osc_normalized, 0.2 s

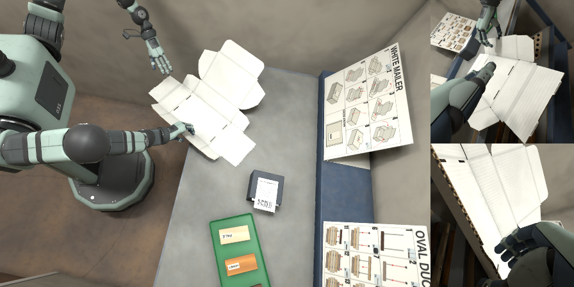R 532 -44 857, 44 -1 -90, 65 69 31, 35, tips 13 16 104, 18 64 105, 3 63 105, -10 62 102. L 405 288 892, 7 -9 -99, -52 85 -11, 23, tips 47 -87 62, 22 -120 81, 4 -126 89, -15 -122 81. Base. Camera 595 -446 1744, 6 38 -92, 100 -3 5

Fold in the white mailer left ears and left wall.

[0.048, 0.052, -0.066, 0.000, 0.000, 0.000, 0.31, 0.000, 0.007, 0.002, 0.000, -0.006, 0.003, 0.000, -0.015, -0.002, 0.000, -0.008, 0.000, 0.000, 0.003, -0.001, 0.000, 0.000, 0.000, 0.44, 0.000, 0.000, 0.000, 0.000, 0.000, 0.000, 0.000, 0.000, 0.000, 0.000, 0.000, 0.000, 0.000, 0.000, 0.000]
